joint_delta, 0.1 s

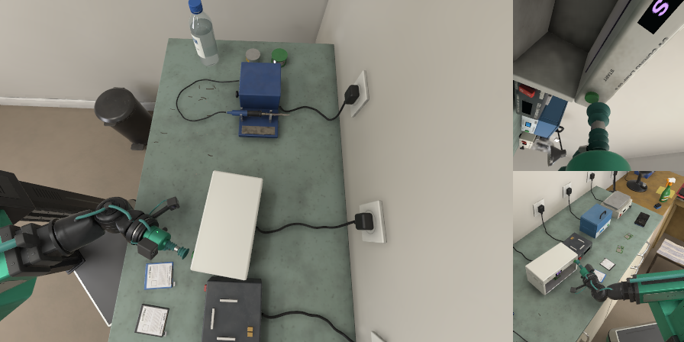R joints -77 71 5 5 -106 -59 161, 332 525 114, 93 37 7, -30 62 73, 40. Torso joints 657. Camera 399 668 600, -20 19 -96, 68 74 0

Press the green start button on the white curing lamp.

R524502500500467566522500
